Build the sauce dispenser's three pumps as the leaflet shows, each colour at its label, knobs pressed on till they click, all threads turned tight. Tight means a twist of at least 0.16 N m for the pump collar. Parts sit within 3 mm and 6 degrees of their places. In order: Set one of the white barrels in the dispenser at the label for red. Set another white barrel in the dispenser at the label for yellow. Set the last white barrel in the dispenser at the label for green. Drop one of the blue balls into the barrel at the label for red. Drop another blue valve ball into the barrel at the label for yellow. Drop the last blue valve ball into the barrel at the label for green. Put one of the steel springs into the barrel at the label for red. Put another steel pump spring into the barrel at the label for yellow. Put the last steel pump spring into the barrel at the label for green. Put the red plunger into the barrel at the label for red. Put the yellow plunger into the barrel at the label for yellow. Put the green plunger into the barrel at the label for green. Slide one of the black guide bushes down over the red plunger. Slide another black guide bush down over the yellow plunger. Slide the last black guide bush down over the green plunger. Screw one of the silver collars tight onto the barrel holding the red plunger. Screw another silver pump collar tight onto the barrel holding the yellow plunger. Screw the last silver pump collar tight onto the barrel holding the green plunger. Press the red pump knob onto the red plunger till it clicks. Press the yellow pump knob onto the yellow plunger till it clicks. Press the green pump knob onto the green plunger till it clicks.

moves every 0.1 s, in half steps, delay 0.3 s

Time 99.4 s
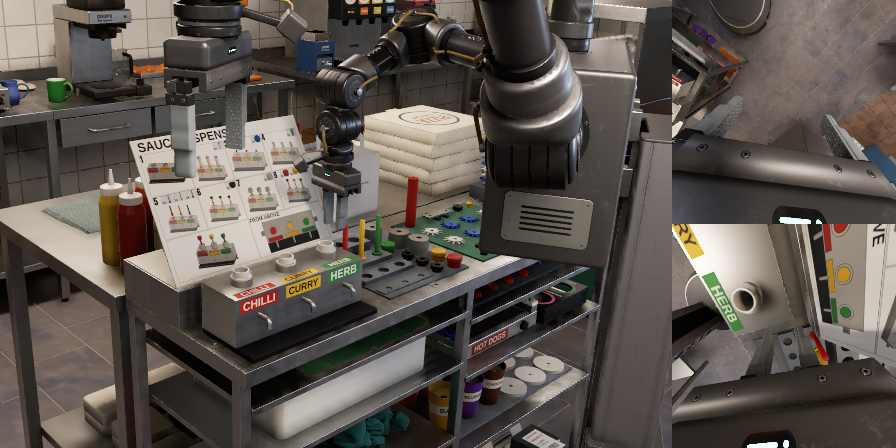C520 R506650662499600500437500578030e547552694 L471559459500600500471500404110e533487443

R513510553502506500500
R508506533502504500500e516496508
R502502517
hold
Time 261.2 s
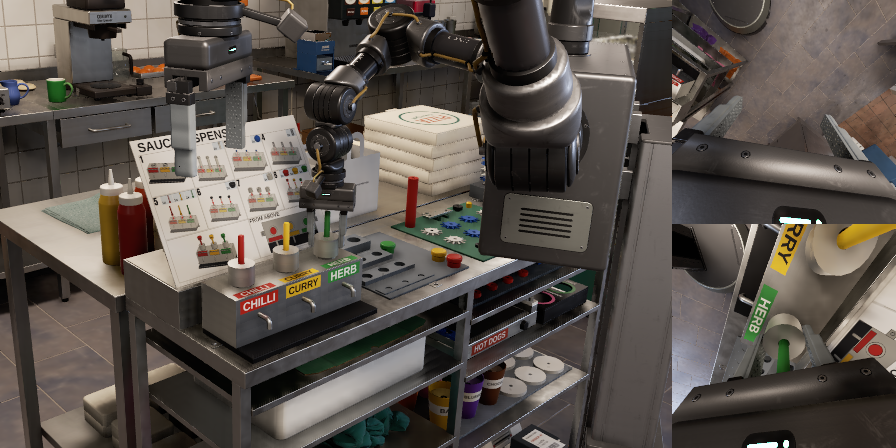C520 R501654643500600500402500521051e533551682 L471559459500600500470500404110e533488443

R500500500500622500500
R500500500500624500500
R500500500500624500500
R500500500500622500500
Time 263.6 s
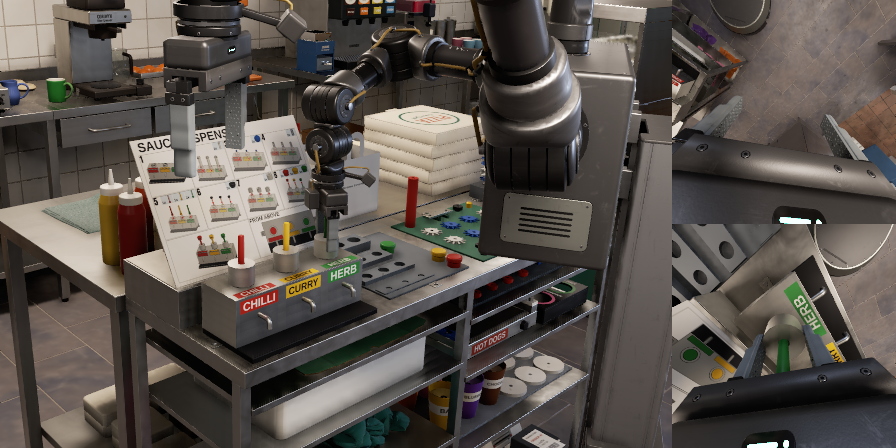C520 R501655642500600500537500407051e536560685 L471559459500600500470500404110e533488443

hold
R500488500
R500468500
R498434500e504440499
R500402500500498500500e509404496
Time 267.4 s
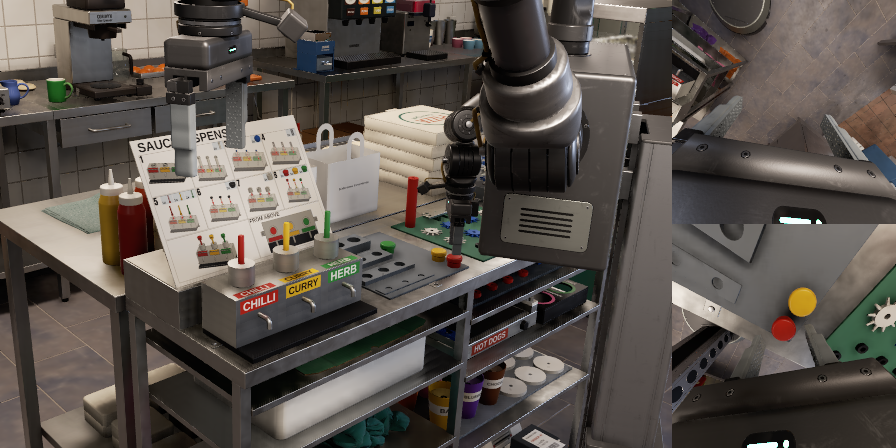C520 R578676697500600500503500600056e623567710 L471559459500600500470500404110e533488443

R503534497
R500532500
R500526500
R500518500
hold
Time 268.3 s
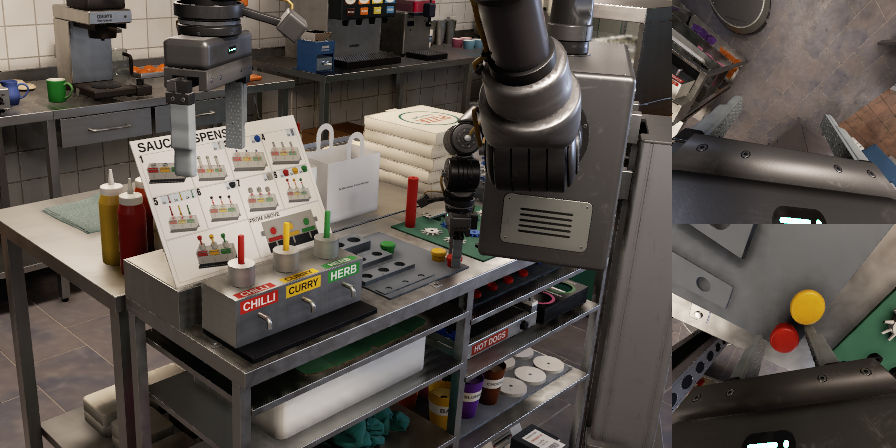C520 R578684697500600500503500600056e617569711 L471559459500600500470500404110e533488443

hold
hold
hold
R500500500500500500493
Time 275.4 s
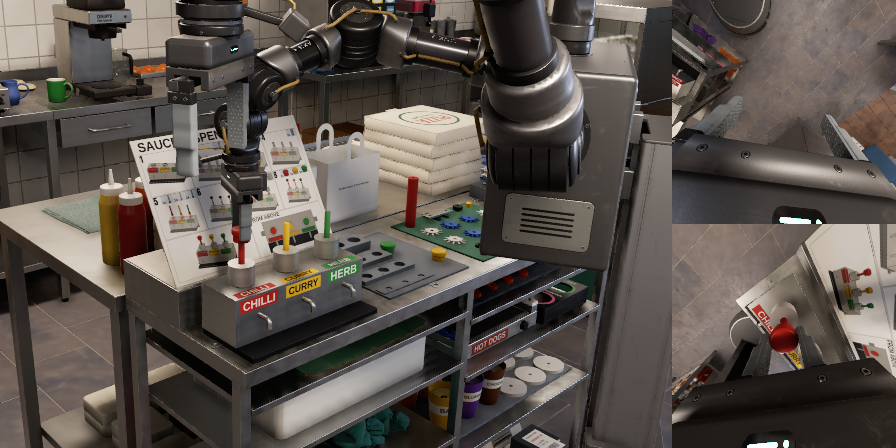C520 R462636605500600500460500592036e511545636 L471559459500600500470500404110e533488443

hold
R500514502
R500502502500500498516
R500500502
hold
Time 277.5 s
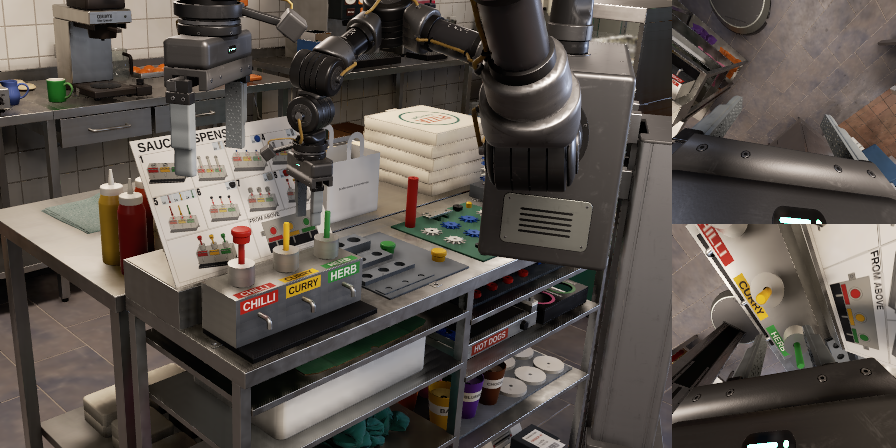C520 R494639635499600500450500587052e530542676 L471559459500600500470500404110e533488443

R603542598500490498500e611546584
R597544590500492500500
R595546590500492500500
R597544590500490500500e632550556
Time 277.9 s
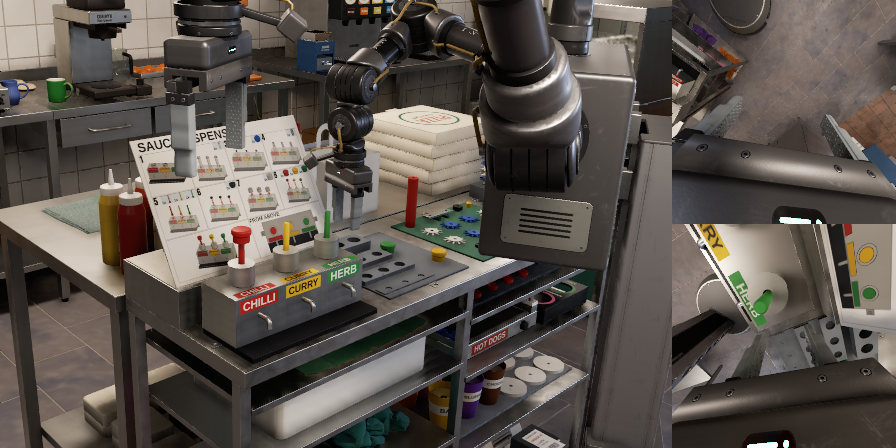C520 R514647654500600500445500583055e548546694 L471559459500600500470500404110e533488443

R597542590502490499500
R600540593502490500500
R608540604500492500500
R615542607500492500500
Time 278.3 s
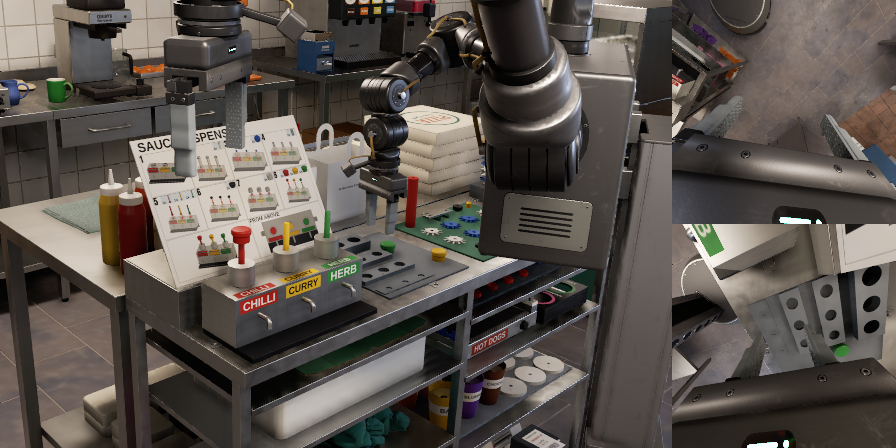C520 R533656672500600499440501580055e573556708 L471559459500600500470500404110e533488443

R606546597500490500500
R587548580502490500500
R563546561
R545540544502496499500
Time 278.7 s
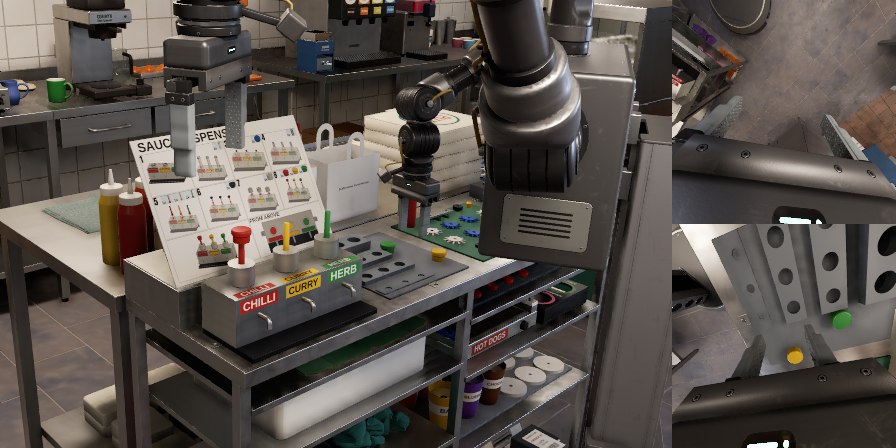C520 R554664691500600499435501576055e602563713 L471559459500600500470500404110e533488443

R523532524
R510524511500498500500
R501514502
R500504500
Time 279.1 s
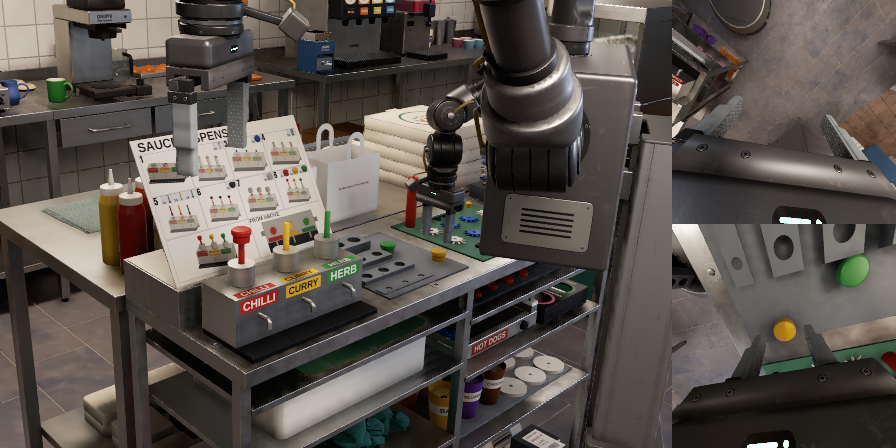C520 R568673705500600500432500573055e616566712 L471559459500600500470500404110e533488443

hold
hold
hold
hold
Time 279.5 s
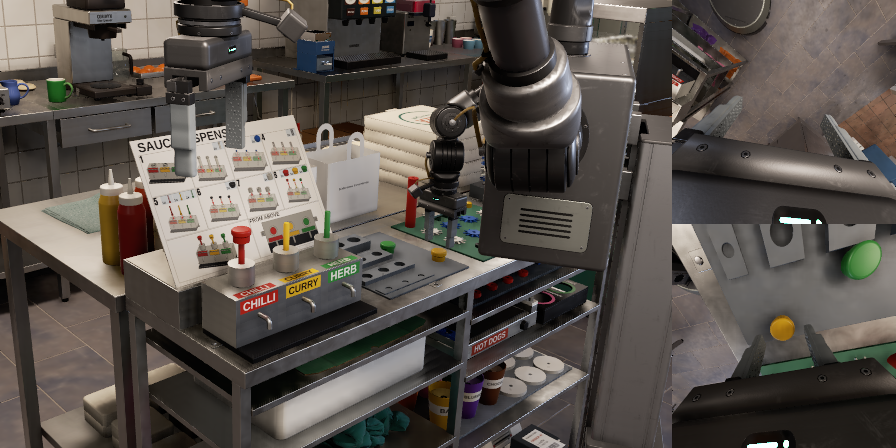C520 R569676706500600500431500572055e616567712 L471559459500600500470500404110e533488443

hold
hold
R499500498
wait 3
R502512499
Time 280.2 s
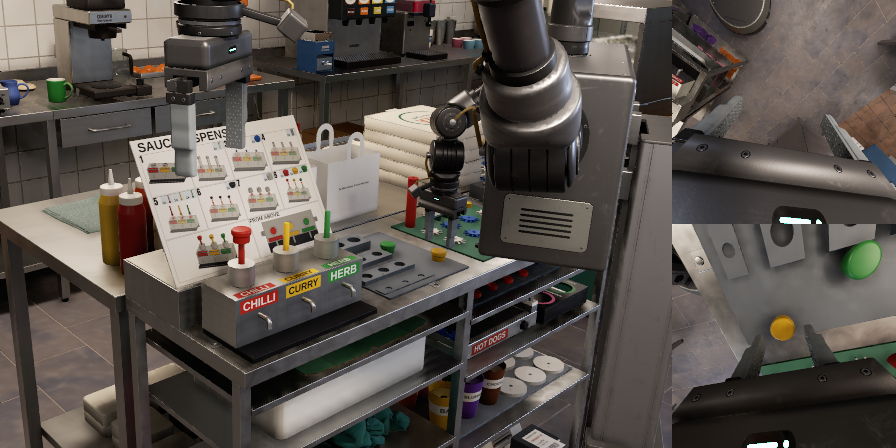C520 R569676706500600500431500572055e616567712 L471559459500600500470500404110e533488443

R503524497
R503532497
R502532500
R502526500
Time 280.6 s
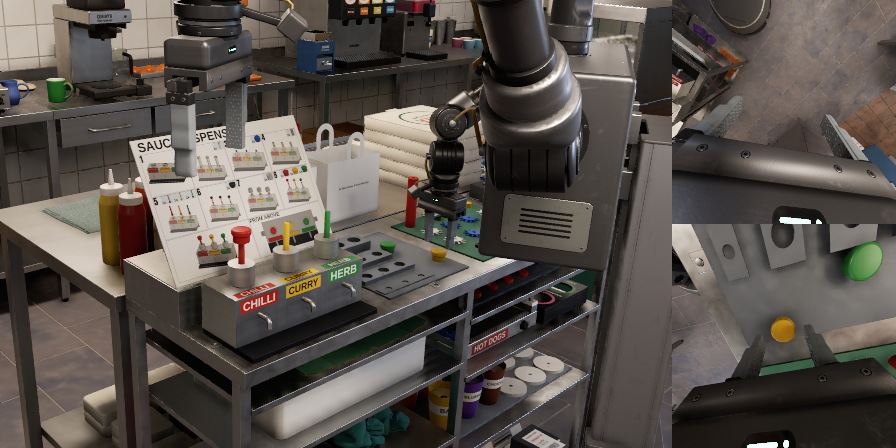C520 R569678705500600500431500572055e615567712 L471559459500600500470500404110e533488443

R500518500
R500510500
R500504500
hold
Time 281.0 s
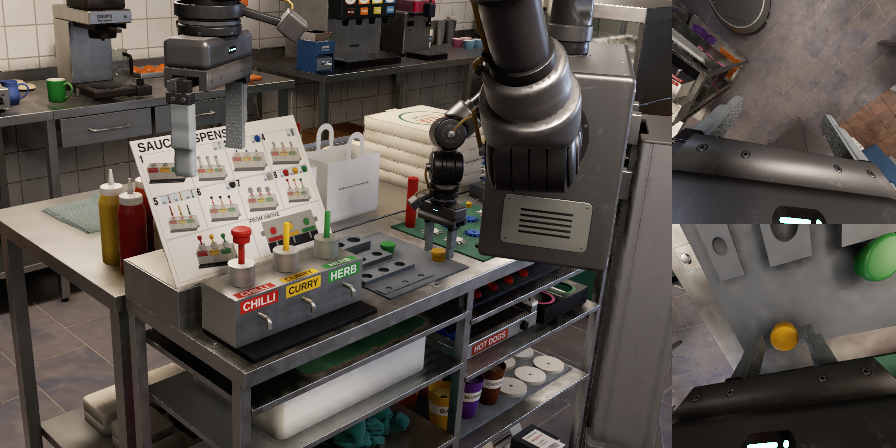C520 R570683705500600500431500572055e612568712 L471559459500600500470500404110e533488443

R500500500500500500476
R500500500
hold
hold
hold
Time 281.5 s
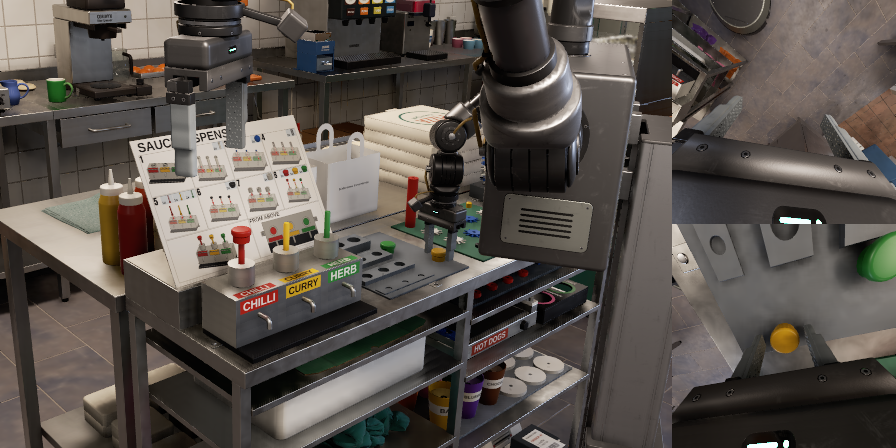C520 R570684705500600500431500573055e611569712 L471559459500600500470500404110e533488443

hold
hold
R500498500500500500492
hold
hold
R500500500
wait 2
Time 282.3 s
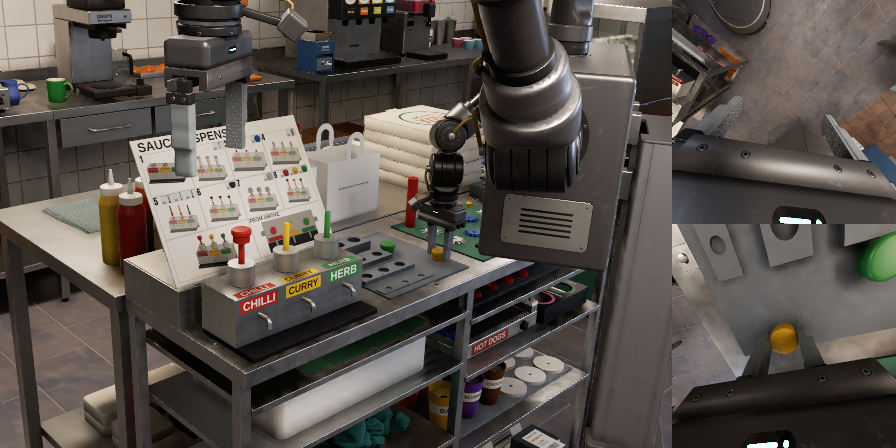C520 R570684705500600500431500573036e611569712 L471559459500600500470500404110e533488443

hold
R500482500
R497460495500500500504
R479434476
R461422451
R440422427
R428432410
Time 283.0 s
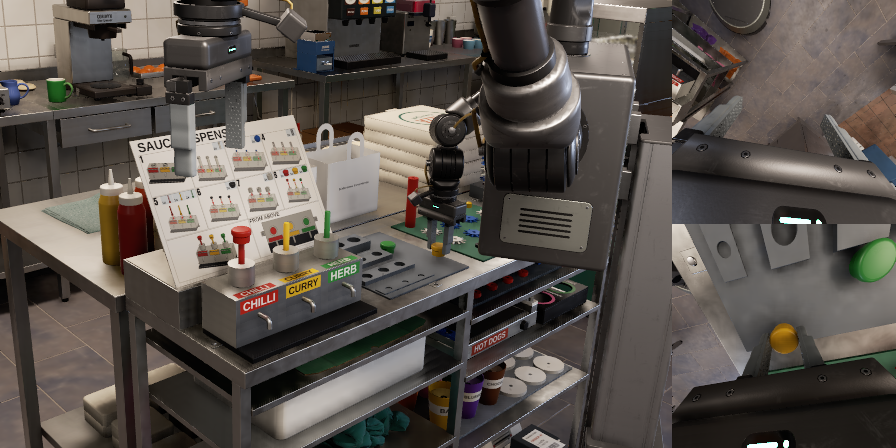C520 R569679705500600500431500573036e613568712 L471559460500600500470500404110e533488443

R417440397
R412444391
R410446391
R411446393
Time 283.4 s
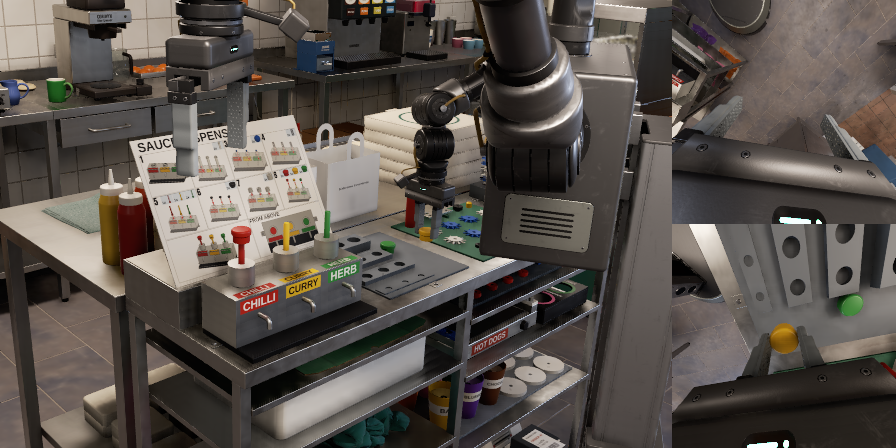C520 R557665690499600500431500573036e608565713 L471559459500600500471500404110e533488443

R414446398
R418444399e361448453
R419442397e361440436
R422444394e368438426
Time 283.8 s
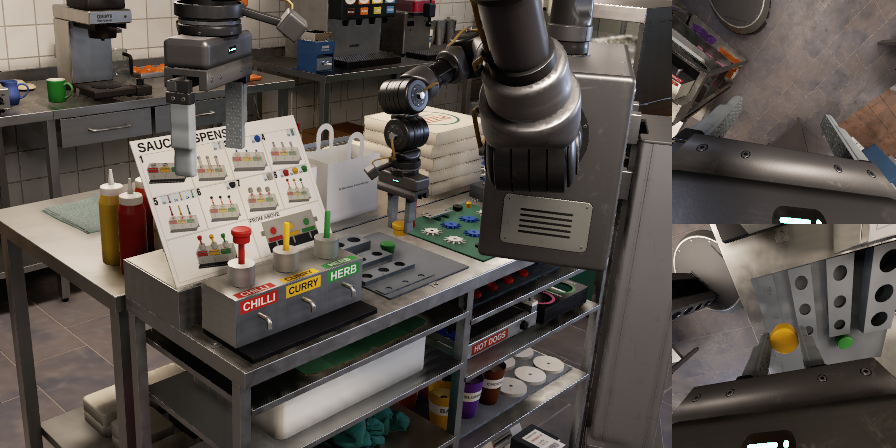C520 R540654669500600500431500572036e581562710 L471559459500600500470500404110e533488443

R420446393e379436414
R411444395e391434409
R402444405e406446406
R392442413e420458410
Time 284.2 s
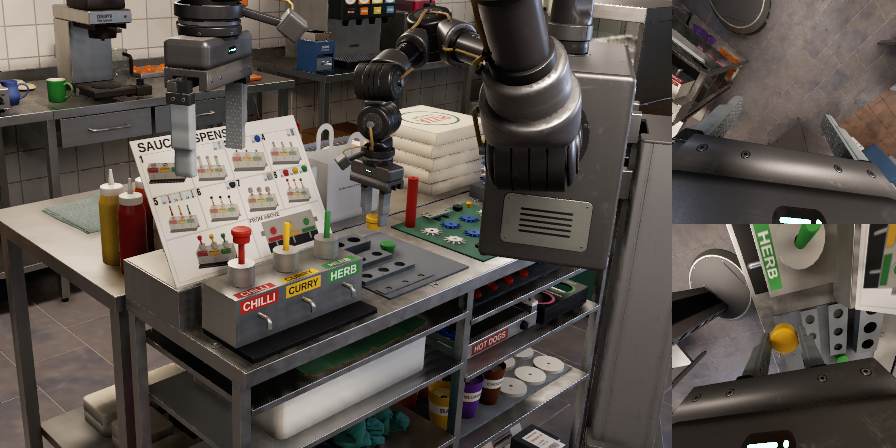C520 R524643649500600500431500573036e554552699 L471559459500600500471500404110e533488443

R387446434e435464415
R388452453e449468425
R402460473
R423472485e473476450
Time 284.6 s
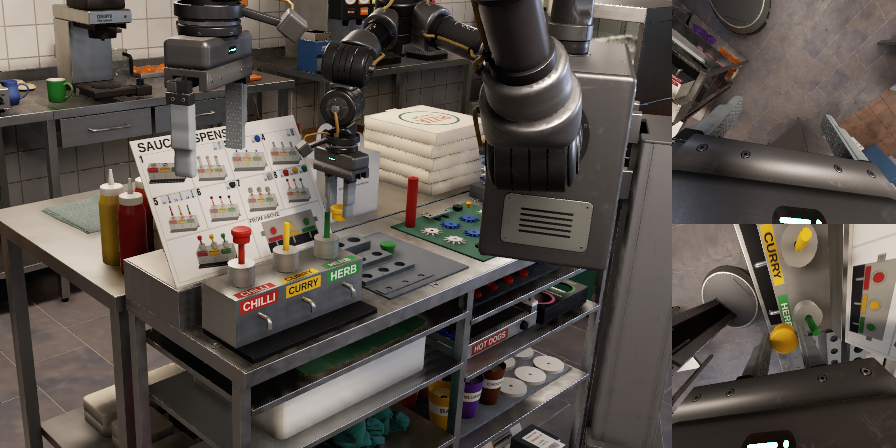C520 R505632631500600500431500573036e535540681 L471559459500600500470500404110e533488443

R448482495e485476463
R467490500e492480475
R484494504e499488489
hold
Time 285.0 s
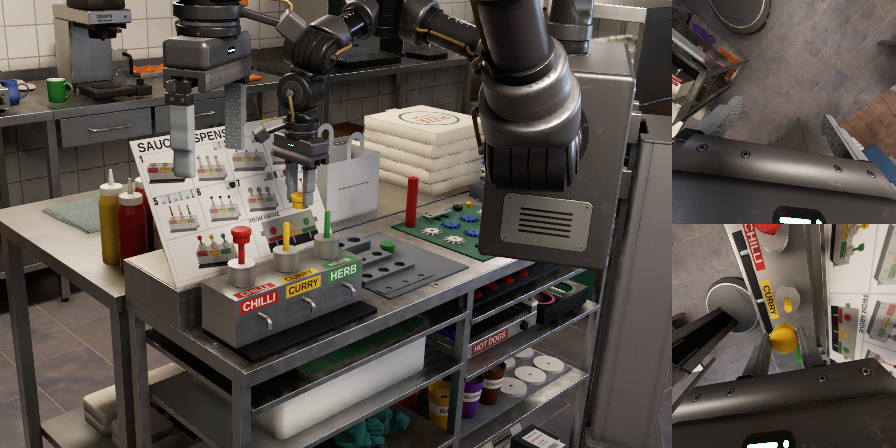C520 R486625625501600500431500573036e527535668 L471559459500600500470500404110e533488443

hold
hold
hold
hold
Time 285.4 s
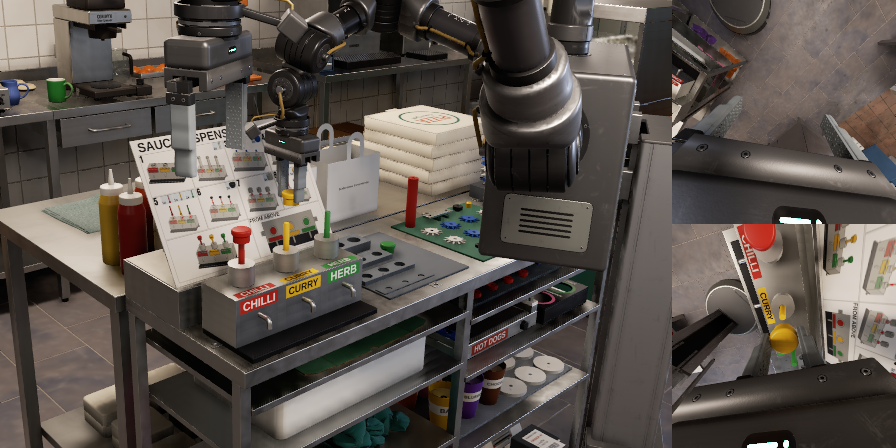C520 R483624626500600500431500572036e525532665 L471559459500600500470500404110e533488443

hold
R496518493
R488536489
R487546486
R490540491
R495534495
R500526498
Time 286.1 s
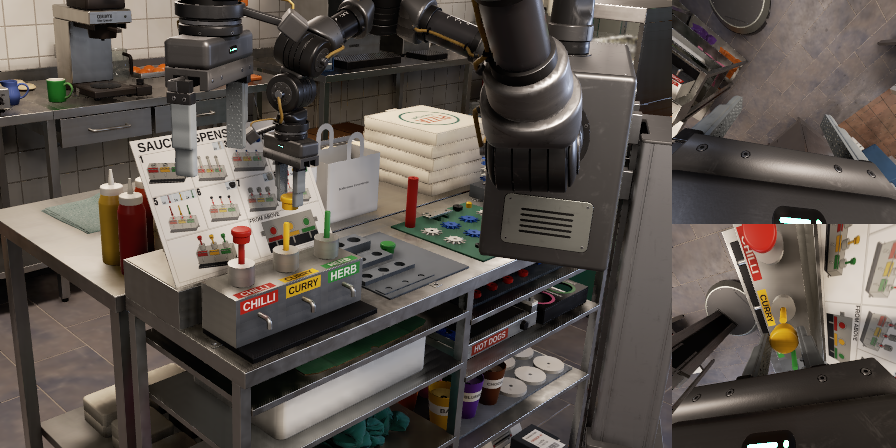C520 R483627625500600500431500573036e524534663 L471559459500600500470500404110e533488443

R502516500
hold
hold
hold
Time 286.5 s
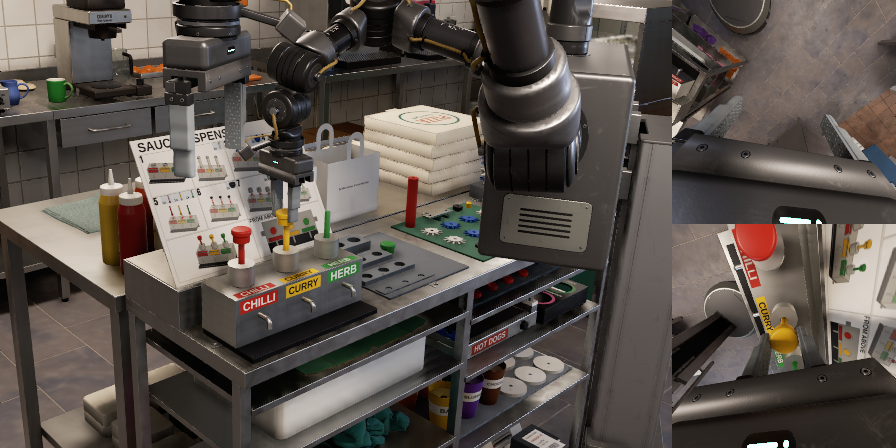C520 R481634623500600500431500573036e522539662 L471559459500600500470500404110e533488443

R501494502
R503476505
R506460508
R514456510
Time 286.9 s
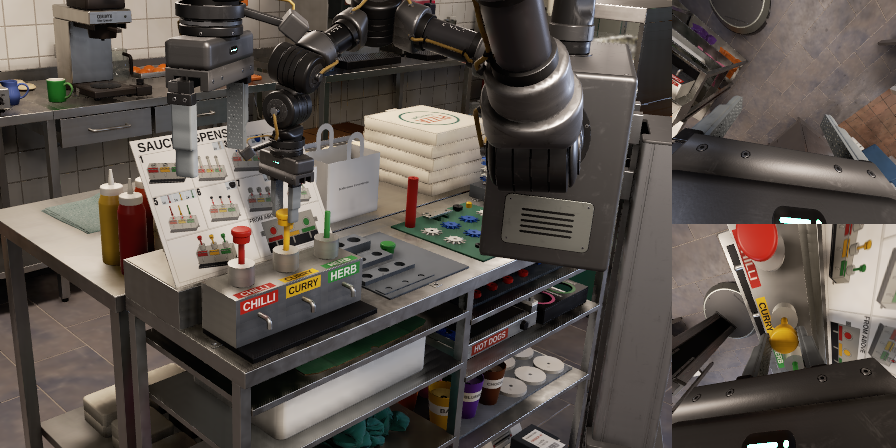C520 R481634623499600500431500573036e522539662 L471559459500600500470500404110e533488443

R514462510
R512472509
R507486506
hold
